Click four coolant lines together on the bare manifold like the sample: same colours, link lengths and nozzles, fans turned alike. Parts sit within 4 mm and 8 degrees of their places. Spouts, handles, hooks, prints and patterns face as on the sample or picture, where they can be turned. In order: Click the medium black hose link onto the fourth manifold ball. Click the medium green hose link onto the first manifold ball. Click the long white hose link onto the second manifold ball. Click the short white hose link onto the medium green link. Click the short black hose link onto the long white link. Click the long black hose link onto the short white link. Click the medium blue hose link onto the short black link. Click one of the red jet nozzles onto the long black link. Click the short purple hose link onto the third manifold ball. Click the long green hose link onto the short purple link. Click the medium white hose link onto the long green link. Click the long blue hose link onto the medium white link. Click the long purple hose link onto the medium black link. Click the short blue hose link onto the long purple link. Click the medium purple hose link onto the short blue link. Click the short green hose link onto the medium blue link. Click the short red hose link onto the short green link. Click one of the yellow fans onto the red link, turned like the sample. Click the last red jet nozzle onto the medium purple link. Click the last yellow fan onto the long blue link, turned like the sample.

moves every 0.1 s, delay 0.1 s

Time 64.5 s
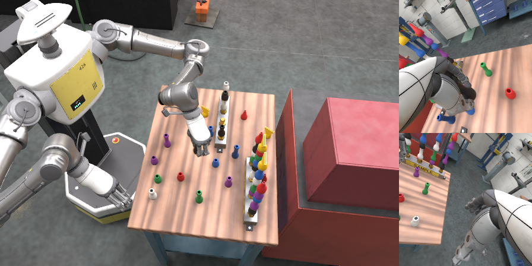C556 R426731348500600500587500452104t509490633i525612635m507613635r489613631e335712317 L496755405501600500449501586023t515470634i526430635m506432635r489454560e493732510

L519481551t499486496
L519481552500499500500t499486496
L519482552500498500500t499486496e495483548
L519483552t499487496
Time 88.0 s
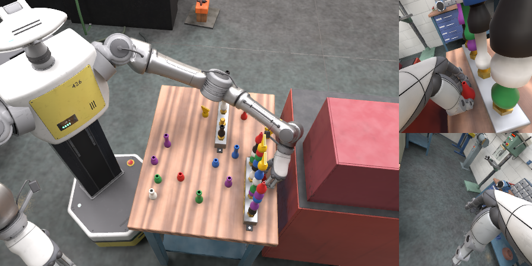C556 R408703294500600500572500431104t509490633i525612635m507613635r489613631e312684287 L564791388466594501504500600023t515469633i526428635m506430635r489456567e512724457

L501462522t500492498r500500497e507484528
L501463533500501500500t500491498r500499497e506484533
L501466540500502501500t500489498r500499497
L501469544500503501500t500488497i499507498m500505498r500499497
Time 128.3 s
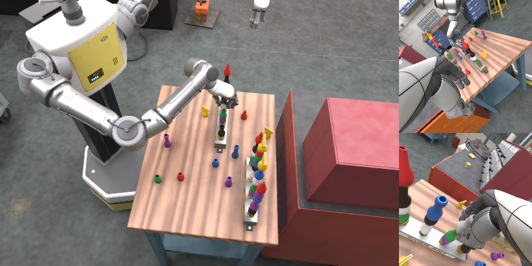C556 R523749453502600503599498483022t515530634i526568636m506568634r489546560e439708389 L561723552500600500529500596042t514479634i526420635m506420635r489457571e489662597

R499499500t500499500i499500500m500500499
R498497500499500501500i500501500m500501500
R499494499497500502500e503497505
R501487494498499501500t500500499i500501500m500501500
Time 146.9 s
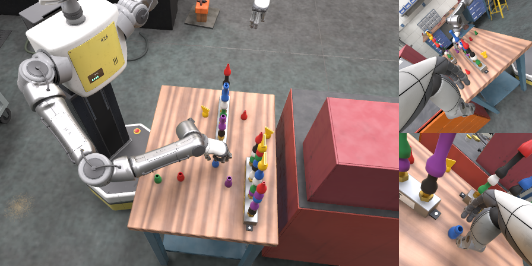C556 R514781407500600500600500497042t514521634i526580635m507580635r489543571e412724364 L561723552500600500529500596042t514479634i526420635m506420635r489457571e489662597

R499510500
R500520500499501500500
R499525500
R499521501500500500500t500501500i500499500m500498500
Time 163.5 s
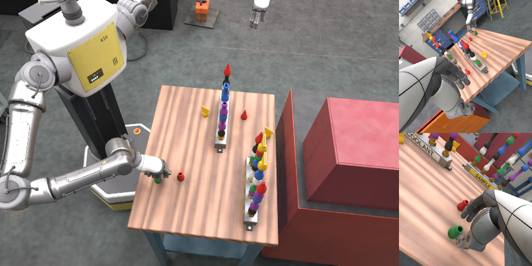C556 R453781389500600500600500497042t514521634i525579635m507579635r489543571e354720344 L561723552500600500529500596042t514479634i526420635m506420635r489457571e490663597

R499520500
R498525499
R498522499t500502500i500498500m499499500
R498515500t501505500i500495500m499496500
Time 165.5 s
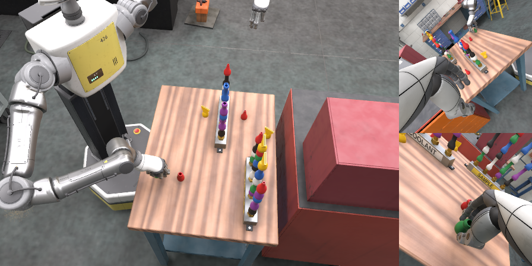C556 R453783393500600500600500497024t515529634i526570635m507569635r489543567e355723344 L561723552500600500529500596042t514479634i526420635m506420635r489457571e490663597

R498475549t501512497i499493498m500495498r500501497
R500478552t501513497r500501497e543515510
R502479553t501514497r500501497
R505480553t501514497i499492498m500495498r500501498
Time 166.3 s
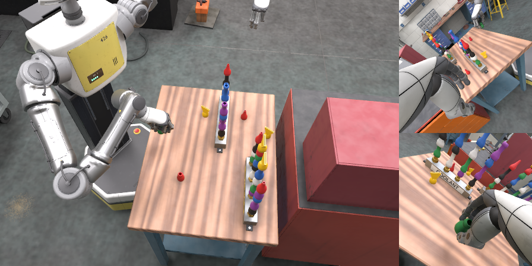C556 R457764435500600500600500497024t515529634i526570635m507569635r489546561e394729355 L561723552500600500529500596042t514479634i526420635m506420635r489457571e490663597

R524476544t501513497e557494538
R529475539t501513497e553478533
R534474536t501513497e549467530
R538473531t501514497
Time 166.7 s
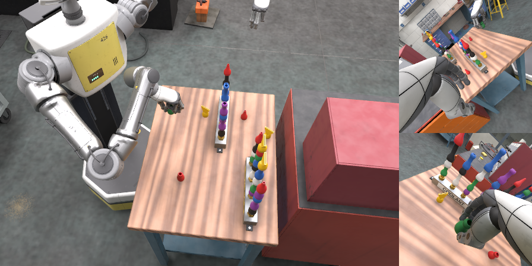C556 R469755453499600500600501497024t515529634i526569635m507569635r489547560e418726370 L561723552500600500529500596042t514479634i526420635m506420635r489457571e489663597

R541473526t501514497
R543473521t501514497
R546473518t501514496e525466523
R547474515t501514496e522465522
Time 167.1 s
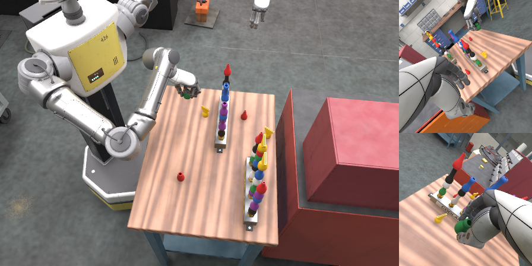C556 R487744464499600500600501497024t515529634i526569635m507569635r489547560e434713382 L561723552500600500529500596042t514479634i526420635m506420635r489457571e489662597

R549475513t501514496e519472523
R550476510t501513497e517483527
R550478507t501513497
R547482504t501513497
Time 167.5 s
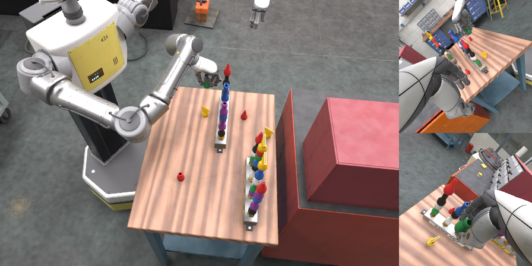C556 R508734470498600500600502497024t515529634i526569635m507569635r489547560e442701393 L561723552500600500529500596042t514479634i526420635m506420635r489457571e489662597

R541488501t501514497
R530496500t501514497
R519502499t501514497
R509503498t501514496
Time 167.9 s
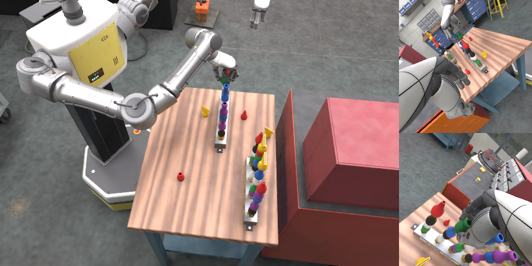C556 R523731472499600500600501497024t515529634i526569635m507569635r489547560e447696402 L562723552500600500529500596042t514479634i526420635m506420635r489457571e489662596

Rt501514496
R499500498t501514496
Rt501513497
Rt501513497i498492498
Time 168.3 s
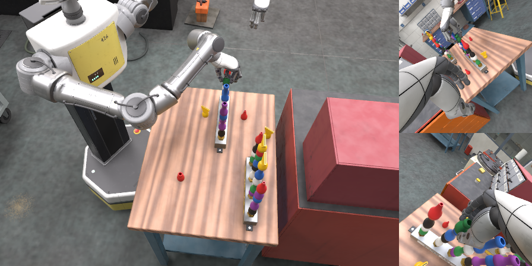C556 R525731471500600500600500497024t515530634i526570635m507569635r489547560e447696403 L561723552500600500529500596042t514479634i526420635m506420635r489457571e489662596

Rt501513497
R498500499t502522493i498488496m499490496r500499501
R498504498501500500500t504533487i497482494m499485494
R499508498502500501500t504534487
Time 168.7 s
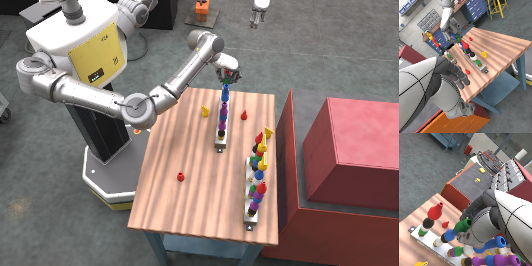C556 R525732471500600500600500497023t515530634i526569635m507569634r489546561e447696402 L561723552500600500529500596042t514479634i526420635m506420635r489457571e489662597

R499510499t504534487i497481494m499485494r500500499
R498512500t504534487i498480493
R498516500t504534487e499514502
R498517500t504534487
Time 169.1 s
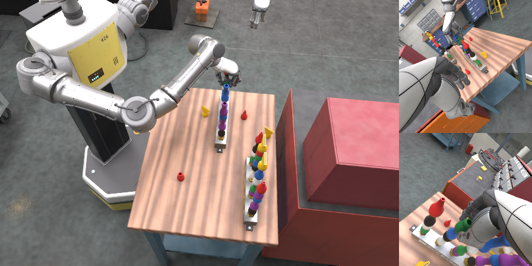C556 R525737471499600502600501497022t515530634i526569635m505568634r489546560e447699402 L561723552500600500529500596042t514479634i526420635m506420635r489457571e489662597

R498519500t504535486i496482494
R499515499t504534486
R500506499t504534486i496482494
R500501500t504533486
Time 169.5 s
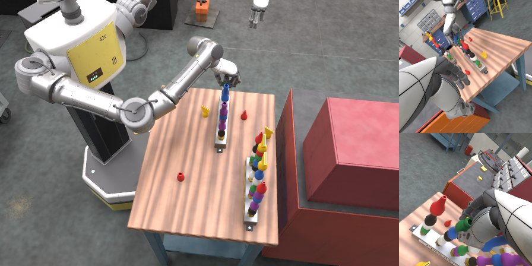C556 R525737471500600502600500497021t515531633i526569636m505568634r489546560e446701402 L561723552500600500529500596042t514479634i526420635m506420635r489457571e490663597

Rt504534487
R498502499t504534487m501486494
Rt504535487
Rt504535486
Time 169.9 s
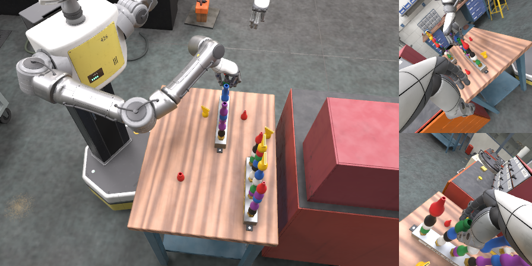C556 R525737470499600502600501497022t515530634i526569635m506567634r489546560e447701402 L561723552500600500529500596042t514479634i526420635m506420635r489457571e489663597

R498501500t504535486
R498498500t504535486
R498497500t502518495i499491497m500492497
R498499500t500499500i500499500m500499500
R498498500499500499500i500501500m500501500
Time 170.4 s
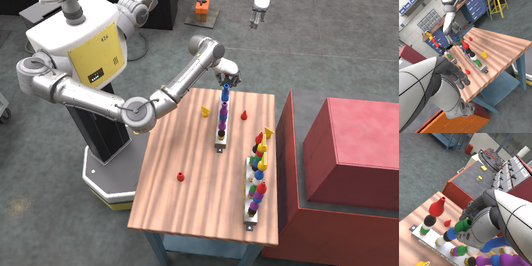C556 R525737471499600502600501497022t515530634i526569636m507568635r489546560e447700402 L562723552500600500529500596042t514479634i526420635m506420635r489457571e489662597

R498496500498500499500
R498489500498500499500t500501500i500501500m500501500
R498478500t500500499i500501500
R498466500t499496500i500505500m500505500r500499501e503484505
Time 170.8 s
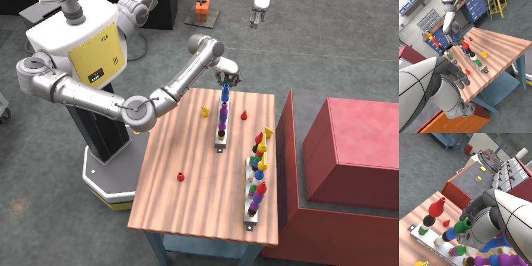C556 R525735470500600500600500497026t515528634i526571636m507569635r489546560e447698402 L561723552500600500529500596042t514479634i526420635m506420635r489457571e489662596

R498456500t499493500i499508500m500509500r500498505
R494452493i499508499m500509500r500498508
R487456481r500498508
R479470467i500502500r500499506e489489473
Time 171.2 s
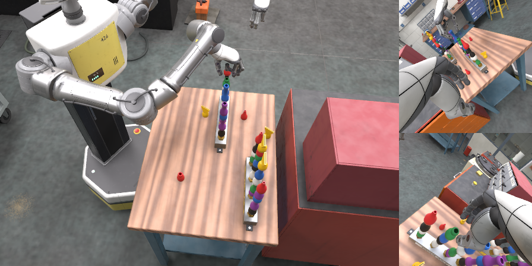C556 R525719470500600500600500497039t514523634i526578636m507577635r489544564e447689402 L561723552500600500529500596042t514479634i526420635m506420635r489457571e489662597

R472486457e482504462
R469501451r500500502e478513457
R469509450e474516456 Le503509502
R469514452e471518458
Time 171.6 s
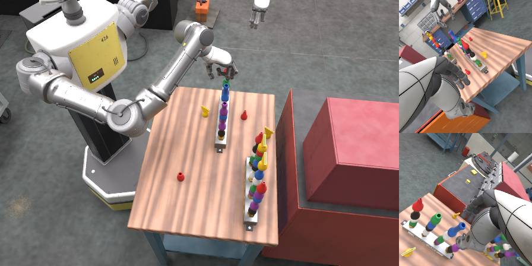C556 R515712454501600500600499497042t514521634i525580636m507579635r489543570e440688387 L561723551500600500529500596042t514479634i526420635m506420635r489457571e489662596

R470518454e468521459
R470522454e467522464
R471524454e463522464
R471527455e461523467
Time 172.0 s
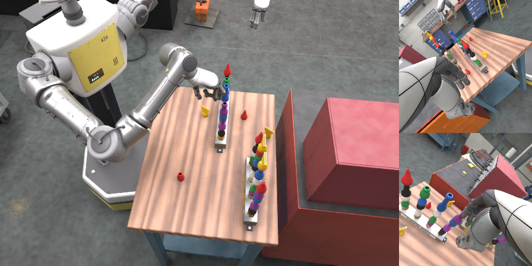C556 R503719434501600500600499497042t514521634i525580636m507579635r489543571e426696369 L561723552500600500529500596042t514479634i526420635m506420635r489457571e489662597

R472529457e460524471
R473531458e458525474
R475533460
R476536462
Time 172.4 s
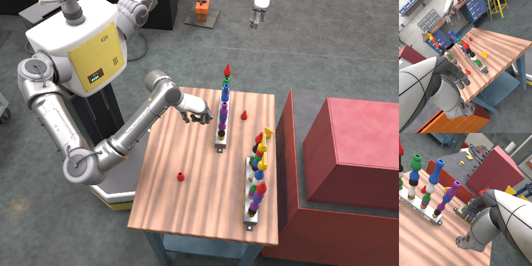C556 R492730416501600500600499497042t514521634i525580636m507579635r489543571e409706356 L561723552500600500529500596042t514479634i526420635m506420635r489457571e489662597

R476539464
R478542466
R480544470e461527492
R483548475
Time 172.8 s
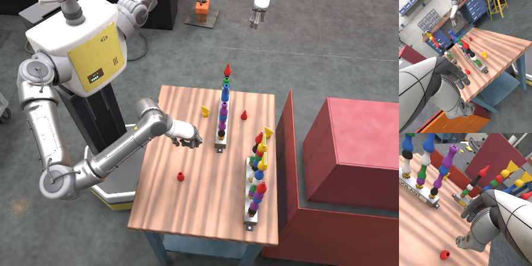C556 R482747401500600500600500497042t514521634i525580636m507579635r489543571e390715349 L561723552500600500529500596042t514479634i526420635m506420635r489457571e489662597

R486551480
R490551486
R494547492
R497538497
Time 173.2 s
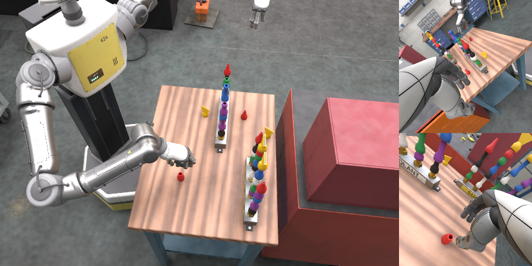C556 R477768392500600500600500497042t514521634i525580636m507579635r489543571e377726348 L561723552500600500529500596042t514479634i526420635m506420635r489457571e489663597

R499528500
R499517500e498513506
R499507500
hold
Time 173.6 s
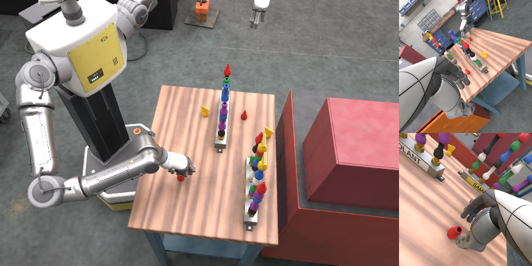C556 R477781391500600500600500497042t514521634i525580636m507579635r489543571e375732350 L561723552500600500529500596042t514479634i526420635m506420635r489457571e489663597

hold
hold
R499510500
R499521499
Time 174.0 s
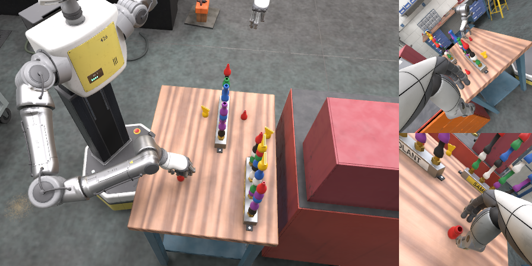C556 R477781391500600500600500497042t514521634i525580636m507579635r489543571e375733351 L561723552500600500529500596042t514479634i526420635m506420635r489457571e490663597

R498526499
R498522500t500501500i500498500m500499500
R499514500t501504501i500495500m500496501
R499507500i500495500
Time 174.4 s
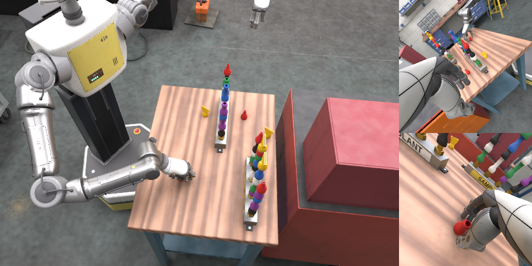C556 R477791391500600500600500497041t514522634i525579636m507579635r489543571e373737352 L561723552500600500529500596042t514479634i526420635m506420635r489457571e490663597

Rt501505500i500494500m500495500
Rt501506500i500494500m500494500
Rt501506500i500494500m500494500
Ri500494500m500495500
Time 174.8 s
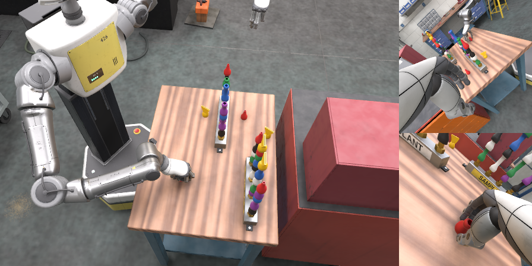C556 R477792391500600500600500497028t515528634i526572636m507572636r489543571e373738353 L561723552500600500529500596042t514479634i526420635m506420635r489457571e490663597

Rt500500499i500499500m500494500
Rt501505499i500497499m500498499
Rt501512497i499495498m500497498r500501498
Rt501514497m500497498r500500497
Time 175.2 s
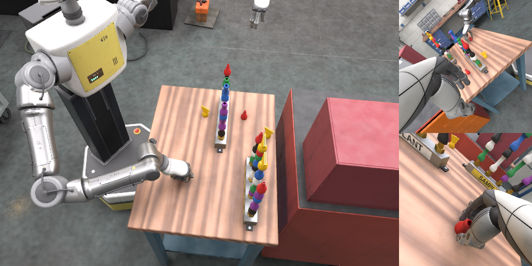C556 R477792391500600500600500497026t515528634i526570636m507569636r489543571e373738353 L561723552500600500529500596042t514479634i526420635m506420635r489457571e490663597

Rt501512497m500496498r500500497
R499497500t501511497i499494498m500495498r500500497
R499488501t501511497r500500497
R499475500t501511497r500500497
